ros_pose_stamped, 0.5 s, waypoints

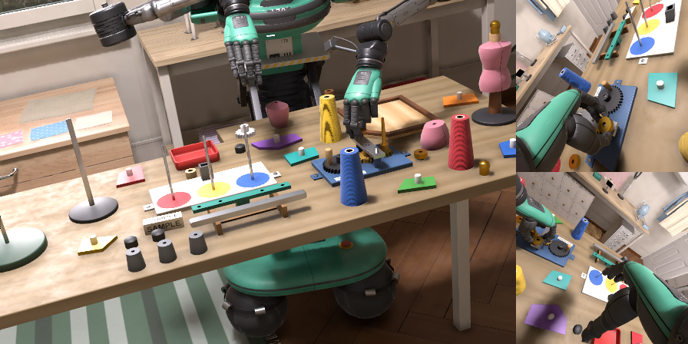R 452 -95 205, 1 -1 -100, 100 0 1, 96, tips 15 -12 123, 21 106 124, 4 106 125, -13 107 122, -28 104 102. L 571 114 67, -1 -1 -100, -83 55 0, 21, tips 13 -28 124, 24 -65 126, 6 -63 125, -10 -41 58, -21 -40 52. Camera 2001 -187 671, -91 4 -42, 11 98 -14
right_pose: {position: {x: 0.4524, y: -0.0946, z: 0.2046}, orientation: {x: 0.708, y: 0.706, z: 0.002, w: 0.006}}
right_gripper: {position: 0.0960}
right_thumb: {thumb_x: 0.0149, thumb_y: -0.0120, thumb_z: 0.1231}
right_index: {index_x: 0.0211, index_y: 0.1056, index_z: 0.1242}
right_middle: {middle_x: 0.0039, middle_y: 0.1063, middle_z: 0.1253}
right_ring: {ring_x: -0.0125, ring_y: 0.1067, ring_z: 0.1216}
right_little: {little_x: -0.0282, little_y: 0.1043, little_z: 0.1022}
left_pose: {position: {x: 0.5715, y: 0.1142, z: 0.0671}, orientation: {x: 0.472, y: -0.882, z: 0.001, w: 0.004}}
left_gripper: {position: 0.0212}
left_thumb: {thumb_x: 0.0129, thumb_y: -0.0279, thumb_z: 0.1238}
left_index: {index_x: 0.0238, index_y: -0.0647, index_z: 0.1257}
left_middle: {middle_x: 0.0058, middle_y: -0.0634, middle_z: 0.1248}
left_ring: {ring_x: -0.0098, ring_y: -0.0411, ring_z: 0.0579}
left_little: {little_x: -0.0213, little_y: -0.0402, little_z: 0.0524}

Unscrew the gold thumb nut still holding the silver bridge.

right_pose: {position: {x: 0.4517, y: -0.0952, z: 0.2049}, orientation: {x: 0.709, y: 0.706, z: 0.002, w: 0.007}}
left_pose: {position: {x: 0.5711, y: 0.1122, z: 0.0673}, orientation: {x: 0.840, y: -0.543, z: -0.001, w: 0.004}}
left_gripper: {position: 0.0064}
left_thumb: {thumb_x: 0.0182, thumb_y: -0.0366, thumb_z: 0.1222}
left_index: {index_x: 0.0228, index_y: -0.0579, index_z: 0.1239}
left_middle: {middle_x: 0.0058, middle_y: -0.0597, middle_z: 0.1235}
left_ring: {ring_x: -0.0107, ring_y: -0.0426, ring_z: 0.0570}
left_little: {little_x: -0.0215, little_y: -0.0418, little_z: 0.0515}
